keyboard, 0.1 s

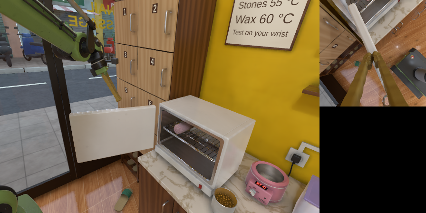R -184 289 728, 42 90 6, 15 0 -99, 0. Camera 1486, 3 40 91, 100 -7 0

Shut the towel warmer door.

> a13 f9 w16 e2 j2
